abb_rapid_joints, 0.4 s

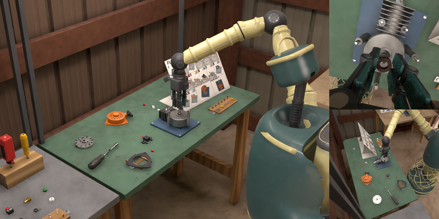R joints 140 27 36 103 -48 -63 43, 729 -154 138, -1 -1 -100, 1 -100 1, 25. Torso joints 518. Base. Camera -521 1447 1279, 56 -66 -50, -76 -65 0
MoveAbsJ [139.9,26.8,36.3,103.0,-47.9,-63.2,43.4], vmax, fine, tool0;
g_MoveTo 25.0;
Set_torso [517.5];
Set_base [0.0,0.0,0.0];

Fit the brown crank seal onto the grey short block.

MoveAbsJ [139.7,26.8,36.1,103.2,-48.1,-62.7,43.5], vmax, fine, tool0;
g_MoveTo 0.0;
